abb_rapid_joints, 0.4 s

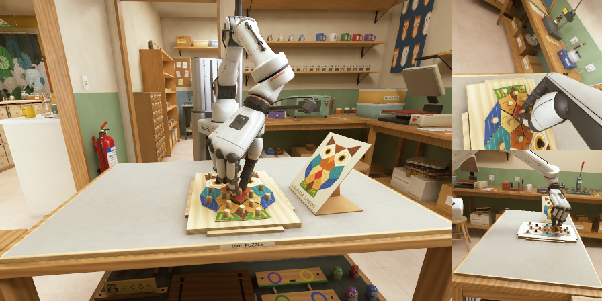R joints 18 48 73 -54 63 55, 697 -311 885, -20 8 -98, 29 -95 -13, 0, tips 22 50 177, 23 79 179, 9 64 92, -14 60 82, -31 59 74. Torso joints 545. Base. Camera 1107 -564 1119, -85 45 -27, 48 88 -1
MoveAbsJ [18.5,48.4,72.8,-53.6,62.6,55.1], vmax, fine, tool0;
g_MoveTo 0.4;
Set_thumb [22.1,49.7,177.1];
Set_index [22.7,79.0,179.3];
Set_middle [9.2,63.8,91.7];
Set_ring [-13.8,59.9,81.6];
Set_little [-30.8,58.8,73.8];
Set_torso [544.7];
Set_base [0.0,0.0,0.0];

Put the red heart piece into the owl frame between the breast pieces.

MoveAbsJ [18.5,46.5,76.9,-55.1,57.0,61.7], vmax, fine, tool0;
g_MoveTo 0.0;
Set_thumb [23.3,57.7,175.1];
Set_index [23.5,70.9,176.8];
Set_middle [9.2,63.8,91.6];
Set_ring [-14.3,59.5,81.8];
Set_little [-30.3,58.8,73.7];
Set_base [-0.1,0.0,0.0];
